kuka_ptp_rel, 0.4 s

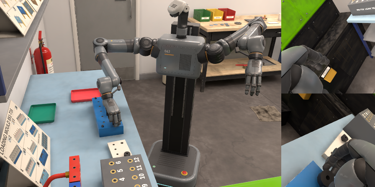R joints 51 86 -66 116 86 -36 -3, 560 -255 76, 1 -1 -100, 71 70 0, 32, tips 17 23 123, 26 71 125, 6 71 125, -13 40 64. L joints 62 142 -51 138 112 -50 28, 424 405 331, -1 0 -100, -100 -7 1, 96, tips 17 13 122, 29 -106 123, 6 -107 125, -18 -107 121. Torso joints 640. Base. Camera 1756 254 928, -85 -26 -46, -29 96 1

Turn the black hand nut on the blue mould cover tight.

R: PTP_REL {A1 1.73, A2 -10.48, A3 7.60, A4 -18.04, A5 27.39, A6 -24.45, A7 -53.38}
R: GRIP(31.3)
R: SET_ring({ring_x 0.1, ring_y 0.0, ring_z 0.9})
L: PTP_REL {A1 -0.03, A2 -0.05, A3 -0.06, A4 -0.07, A5 -0.02, A6 0.04, A7 -0.05}
